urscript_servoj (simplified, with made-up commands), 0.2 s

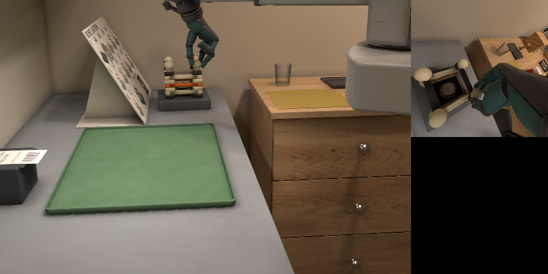R joints 21 88 173 -23 -91 100, 646 -291 141, 14 20 -97, -49 -84 -24, 20, tips 15 29 121, 24 64 123, 6 64 123, -8 28 65, -17 31 57. Torso joints 709. Base. Camera -8 1170 431, 38 -87 -31, -92 -39 -2
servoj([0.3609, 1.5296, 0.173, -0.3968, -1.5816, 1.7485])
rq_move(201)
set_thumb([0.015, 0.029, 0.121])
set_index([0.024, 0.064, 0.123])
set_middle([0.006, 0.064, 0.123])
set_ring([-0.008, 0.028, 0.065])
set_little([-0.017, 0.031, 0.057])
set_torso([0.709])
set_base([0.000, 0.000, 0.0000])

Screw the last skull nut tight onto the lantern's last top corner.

servoj([0.3664, 1.5315, 0.207, -0.3185, -1.7828, 2.2390])
rq_move(242)
set_thumb([0.017, 0.043, 0.117])
set_index([0.022, 0.054, 0.121])
set_middle([0.006, 0.057, 0.120])
set_ring([-0.008, 0.028, 0.064])
set_little([-0.016, 0.030, 0.058])
set_base([0.000, 0.000, 0.0002])
